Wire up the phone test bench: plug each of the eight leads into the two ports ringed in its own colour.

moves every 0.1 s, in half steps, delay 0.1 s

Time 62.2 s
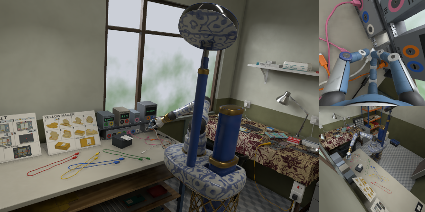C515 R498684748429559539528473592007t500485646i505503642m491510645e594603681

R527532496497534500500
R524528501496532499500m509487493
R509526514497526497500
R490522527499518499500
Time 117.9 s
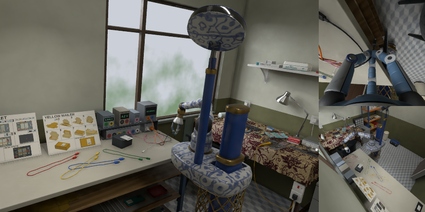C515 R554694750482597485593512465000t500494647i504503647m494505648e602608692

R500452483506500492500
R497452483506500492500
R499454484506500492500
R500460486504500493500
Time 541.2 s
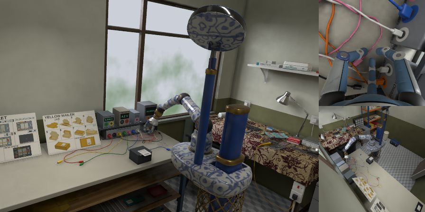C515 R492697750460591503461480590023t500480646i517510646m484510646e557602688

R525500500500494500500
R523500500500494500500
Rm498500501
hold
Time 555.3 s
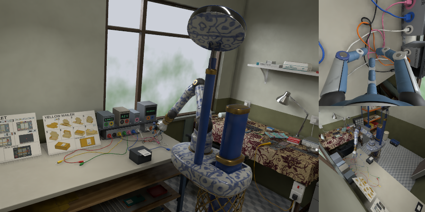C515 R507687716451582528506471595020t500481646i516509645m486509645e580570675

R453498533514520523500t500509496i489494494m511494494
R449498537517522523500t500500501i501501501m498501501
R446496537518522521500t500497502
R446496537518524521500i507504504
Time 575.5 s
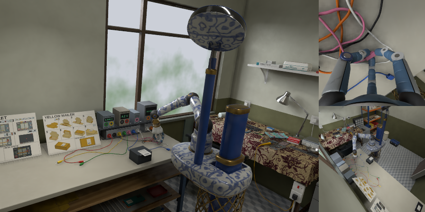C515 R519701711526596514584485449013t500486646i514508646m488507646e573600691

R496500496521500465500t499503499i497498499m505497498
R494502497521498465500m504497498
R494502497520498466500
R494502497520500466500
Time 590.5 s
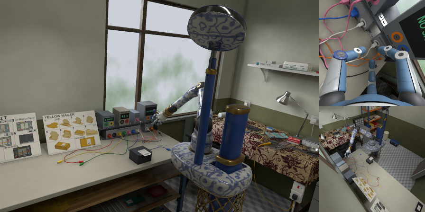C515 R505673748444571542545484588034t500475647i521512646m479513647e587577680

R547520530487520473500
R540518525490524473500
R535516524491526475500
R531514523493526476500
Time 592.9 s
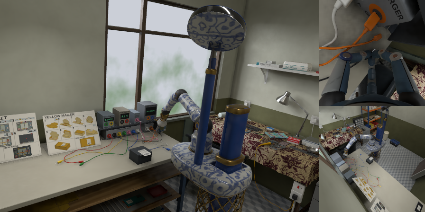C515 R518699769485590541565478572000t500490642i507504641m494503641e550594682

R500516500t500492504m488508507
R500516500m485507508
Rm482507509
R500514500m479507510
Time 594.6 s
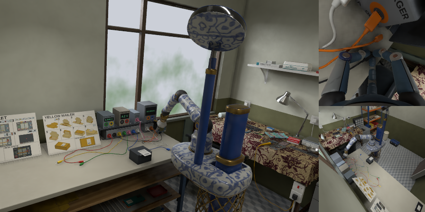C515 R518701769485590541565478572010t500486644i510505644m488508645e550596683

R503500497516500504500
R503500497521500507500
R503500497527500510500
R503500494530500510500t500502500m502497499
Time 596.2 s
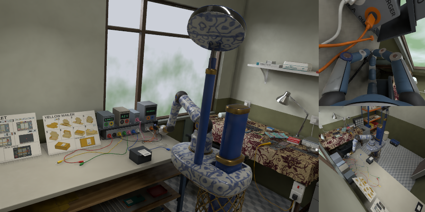C515 R518700768469547583573456552011t500486646i510506645m488509646e551598684

Rt500506498i495497498m507494496
Rt500506498i495497498
R500498500m506494496
R500496500t500506497i498499499m507494496
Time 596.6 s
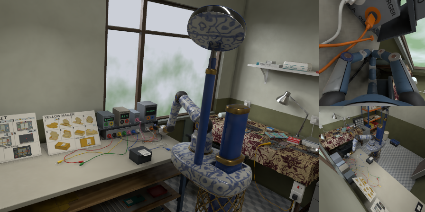C515 R518701768469547583573456552006t500487646i506504643m490509646e551598684

R500494500m507493496
R500488500
R500482500
R500478500
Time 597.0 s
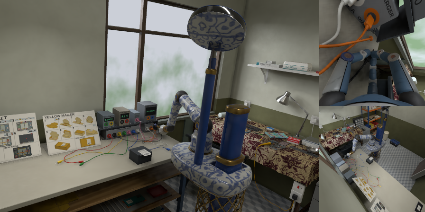C515 R518699768469547583573456552005t500488646i505503643m491509646e551597684

R500478500
R499478501
R500480500
R500488500
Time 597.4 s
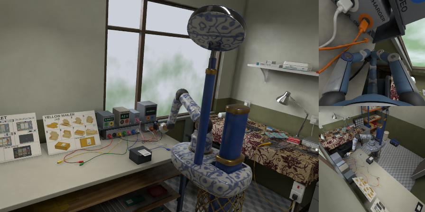C515 R518695768469547583573456552005t500488646i505503643m491509646e552593683

hold
hold
hold
R503502494500496500500
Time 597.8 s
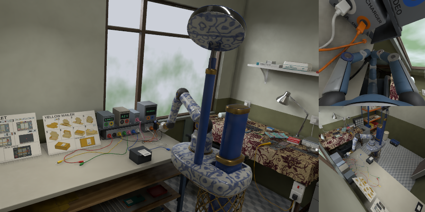C515 R518693768469547583573456552005t500488646i505503643m491509646e552592682

R504506490500490500500
R507510487500486500500
R508512483500482500500
R508514480500482500500
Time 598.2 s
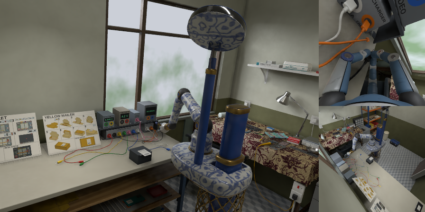C515 R519695766463547580569456557005t500488646i505503643m491509646e555592683

R508516483500484500500t500506497i499499499
R504516487500488500500i499500500
R504518490
R503516492
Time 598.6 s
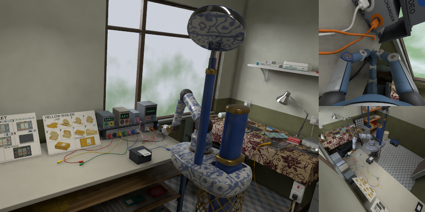C515 R520698762455547576563456564004t500488646i504503642m491509646e560593686

R503514494500498500500
hold
R501502499
hold
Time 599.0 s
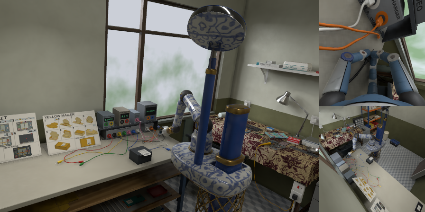C515 R521701761454547576562456565004t500488646i504503643m491509646e560596687

hold
R500500500t500504498m504494497
Rt500501499m501498499
Rt500499500i501500500m499500500
Rt500499500i501501500m499501500
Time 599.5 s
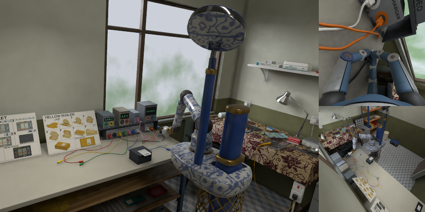C515 R521701761454547576562456565005t500487646i504503643m490510646e560596687

Rt500498500i502501500m498501500
Rt500498500i503502501m498501500
Rt500495500i507504501m495502500
Rt500494500i508505502m495500500
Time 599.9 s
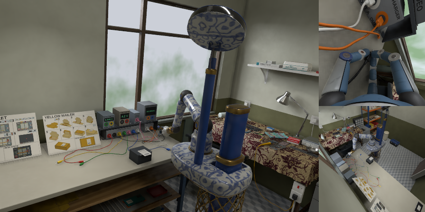C515 R521701761454547576562456565010t500485646i507504643m488511646e560596687

Rt500493501i508505503
Rt500494501i506503502m497499500
Rt500494502i504502502m497499501
Rm497498501
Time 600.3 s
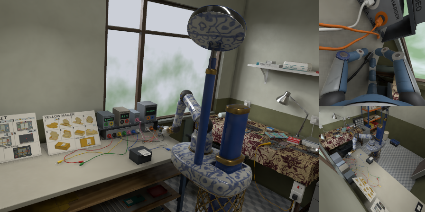C515 R521700761454547576562455565021t500481645i515509645m485511646e560595687

R500500500i502501501m496498501
R500488500494500497500t500495502
R500476500489500494500
R499470501483500492500t500500501m499500500
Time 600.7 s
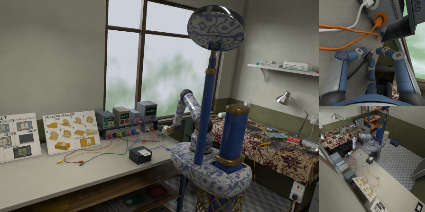C515 R521699761455549575561456566027t500477647i517510647m482509647e560594686

R497474503476500487500t500503500m501501500
R497482503470500484500t500503499
R499488504467500482500t500502499
R499488504469500480500
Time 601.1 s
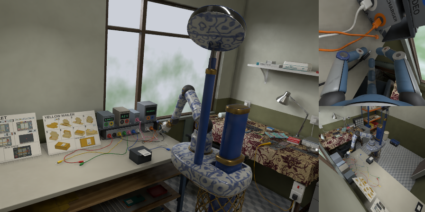C515 R521695761461566564557463573025t500479647i517510647m482510647e562585683

R497488503469498480500
R497490503467498482500
R499490504467500482500
R499492504467500479500
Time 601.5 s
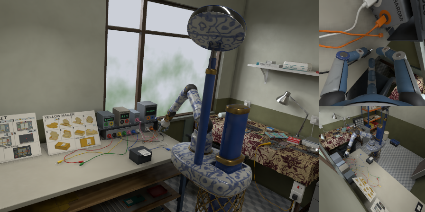C515 R521693762471584546552473581025t500479647i517510647m482510647e566583683

R497492503467498479500e504534518
R496492504467498482500
R500492506469500480500
R497492503470500482500
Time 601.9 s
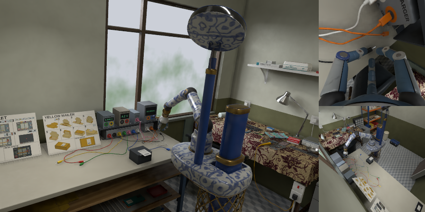C515 R521692762483595528549484586025t500479647i517510647m482510647e567590686

R496494501473498484500
R499496501479498487500
R499498501487500490500
R500498500
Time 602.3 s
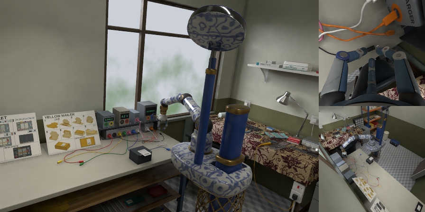C515 R521690762495600507547496588025t500479647i517510647m482510647e561602689

R500498500499500499500
hold
hold
hold
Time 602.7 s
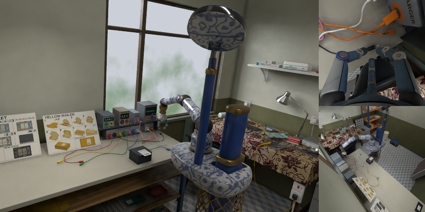C515 R521690762496600506547496588025t500479647i517510647m482510647e559605690

R503510500500504500500
R504522501500510500500
R504528504500512500500
R504530504500512500500
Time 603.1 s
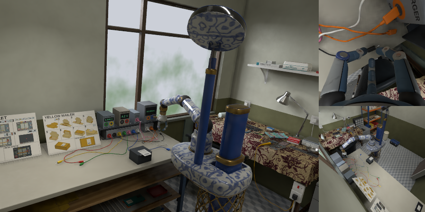C515 R521693763497600506551496586025t500479647i517510647m482510647e559607690

R504528504500510500500
R503524503500508500500
R501518501
R500514500
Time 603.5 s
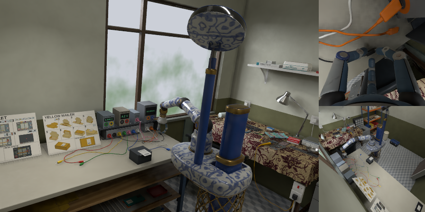C515 R522699763497600506557497582025t500479647i517510647m482510647e558611691

R500512500
R501512499
R501508499
hold
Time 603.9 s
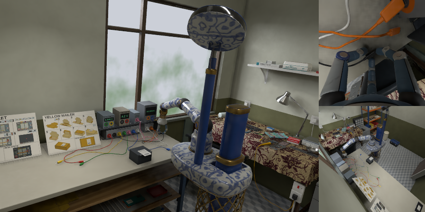C515 R522701764497600507557496582025t500479647i517510646m482510647e558613691

hold
Rt500505500i501501501m504498500
Rt500503499i497499499m505498498
Rt500505498i494497498m507496497
Rm505497497
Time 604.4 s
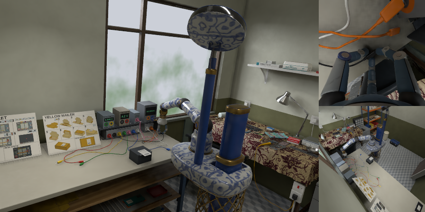C515 R522701764497600507557496582020t500483646i517510645m486508646e558613691

Rt500504499i493496498m504497498
Rt500503499i496498499
Ri498499500m504498499
Rt500503499
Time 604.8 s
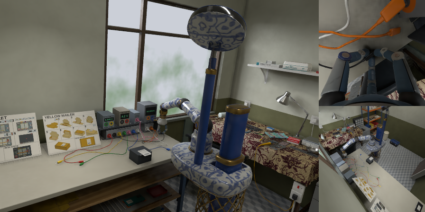C515 R522701764497600507557496582013t500485645i512507644m488507645e558613691

hold
Rm504498498
R501506499507500504500i498499500
R503504497521502510500t500504499m504497498
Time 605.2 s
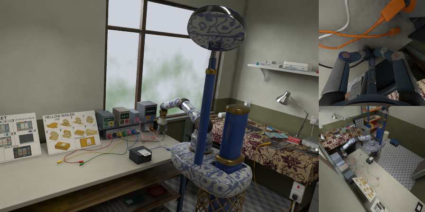C515 R522701764496600507557496582013t500485646i513507644m488507645e558613691

R504502493530502513500
R504502493533500516500t500504498
R506500494533500516500t500502499i499500500m503497499
R506502494534500514500m502496498
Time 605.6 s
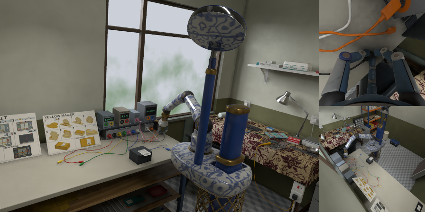C515 R522701763486595529558484580012t500486645i512507645m489507645e563597688

R503502494534500514500m503496498
R503502494533500516500i498499499m504495497
R504504496533500516500t500502499i498498499
R504504496534500514500
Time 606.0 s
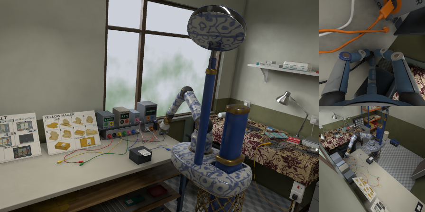C515 R522701762476583551561472574012t500486645i512507645m489507645e560588683

R504502496535500516500e425512473
R503502497535500516500i498499500
R503502497537500514500
R504502499535502513500t500503499i498499499
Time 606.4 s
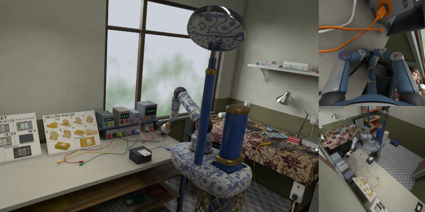C515 R522701762466564569565463566011t500485645i511506645m489507645e547589679

R504502499528502511500
hold
Rm502496499
Rt500502499i502501501m501497499
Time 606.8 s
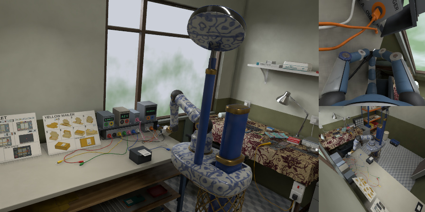C515 R523700762463550578568457560010t500485645i509505644m489507645e542595678

hold
hold
Rt500504499i499500500m503496499
Rt500505498i497498498m504495497
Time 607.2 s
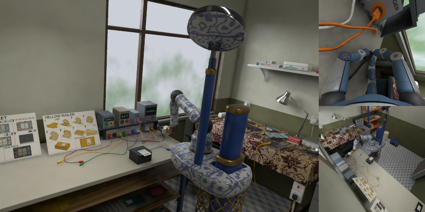C515 R523701762463550578568457560012t500485646i511506644m489507645e542596678

Rm505495497
Rt500505498i497498499
hold
R500496500
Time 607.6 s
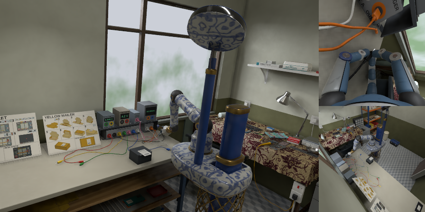C515 R523701762463550578568457560008t500485646i508504643m489507645e542596678

R500494500
R500488500
R500484500t500507497i498499499m506493496
R500478500t500508496i496498497m507492495
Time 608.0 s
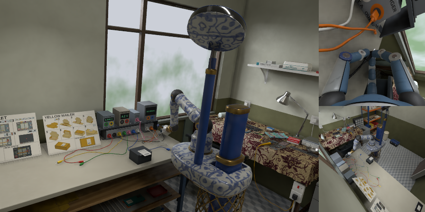C515 R523699762463550578568457560008t500485646i507504643m489507645e542594678

R500476500m508491494
R500478500
R500480500i498499499
R500488500i499499500
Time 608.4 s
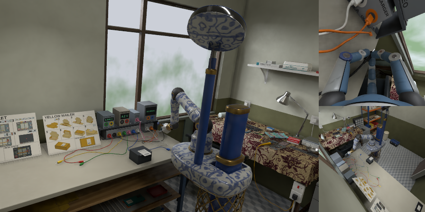C515 R523694761463550578568457560006t500486645i506503641m489507645e543590677

hold
hold
R503492486500494500500
R504486470500488500500
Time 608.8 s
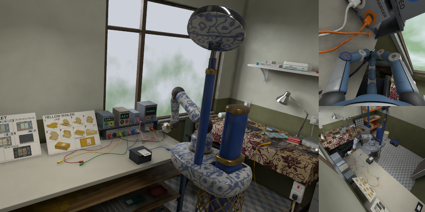C515 R523693761463550578568457560006t500486645i505503642m489507645e543589676

R508480458500482500500
R508478452500480500500t499510495i498499499m510489493
R504480448500480500500t499511495i496498498m512488492e514472491
R500480446500480500500t499512494i495497497m513487491e510476490
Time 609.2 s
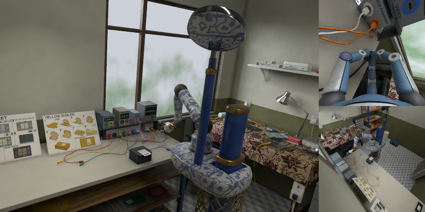C515 R524689752454550573559457568006t500486645i505503642m489506645e547583675

R494482443500480500500t499512494m513487490e511476489
R490486445500482500500e508480489
R482488445500482500500e501484487
R477492443499484501500e496486487
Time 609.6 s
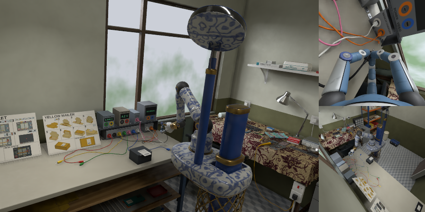C515 R522685739444550566549456575005t500486645i505503641m490506645e549578673

R476492445499484501500
R474494446500484500500t499511494i499500500m511488491
R472494446500486500500t499509495i503502502m509490493
R469492446500486500500
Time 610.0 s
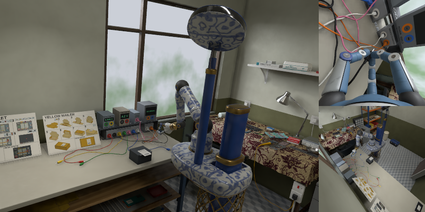C515 R517684727437550559540456580005t500486645i505503642m490506645e548575670

R466490449500486500500t499509496m509489493
R463492455500488500500t499509496
R460492460500490500500i499499500
R459492465499490501500t499506497i504502502m504493496
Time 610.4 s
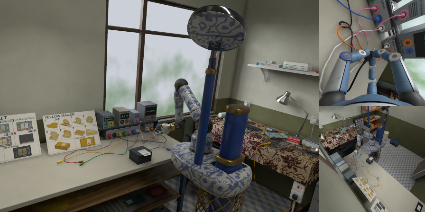C515 R509682716432550553533456584007t500486645i507505643m490507645e546572666

R458492469499492501500e482492479
R456492473500492500500i503502501
R453492476500492500500i497498498
R453492476500494500500m505493497
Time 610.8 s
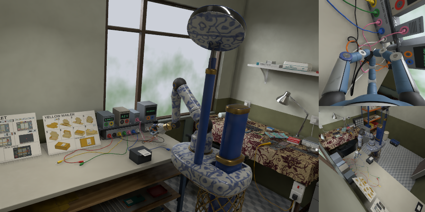C515 R499680710428550549528456586010t500486645i511506645m490507645e542570661

R452492477500494500500
R452490477500494500500t500505498i501501501m505492497
R453492479500494500500t499507497i499500500m507491495
R453492479500496500500t500508496i495497497m508490494
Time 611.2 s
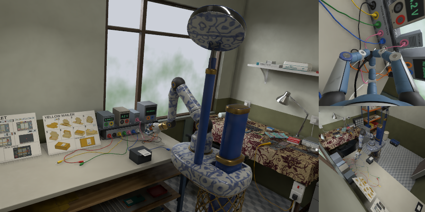C515 R489679705426550545524456587008t500486646i509505644m490507645e540569657

R459494482500496500500t500506497i498499499m505493496
R469494486500496500500i501500500m505492496
R484496493t499508496i499499499m506491495
Rt499509496i496498498m508489494
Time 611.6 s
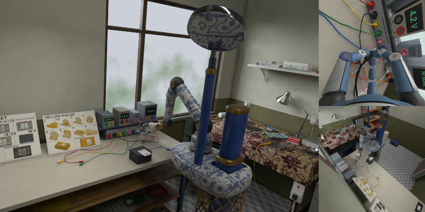C515 R481677701425550543521456587008t500486645i508505644m490507645e537568654

Rt500506498i501501501m504492497
Rt500506497i500501500m505492496
Rt499508496i498499499m507491495
Rt500506497i499499499m505493496
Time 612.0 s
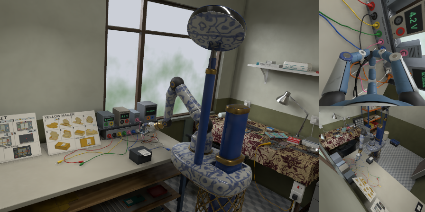C515 R481677701425550543521456587008t500486646i508505644m490507645e537568654

hold
Ri502501501m504492496
R497498500
R483494503499504499500
